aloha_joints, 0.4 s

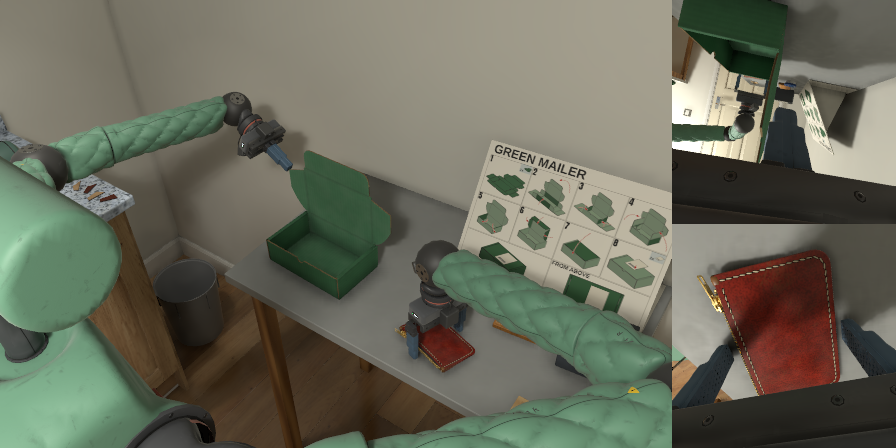R joints 87 41 -105 111 81 -75 0, 697 -128 16, 0 0 -100, 95 -32 0, 110. L joints 75 58 -80 73 145 -80 89, 861 408 162, -10 -88 -47, 99 -11 0, 0. Torso joints 690. Base. Camera -44 -540 1007, 58 52 -63, 62 -78 -7
[1.301, 1.006, -1.393, 1.272, 2.537, -1.392, 1.551, 0.00, 1.514, 0.723, -1.832, 1.943, 1.410, -1.309, 0.004, 1.00, 0.690, 0.000, 0.000, 0.000]

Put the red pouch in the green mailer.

[1.300, 1.006, -1.393, 1.271, 2.538, -1.393, 1.551, 0.00, 1.507, 0.721, -1.833, 1.938, 1.404, -1.306, 0.004, 0.69, 0.690, 0.000, 0.000, 0.000]
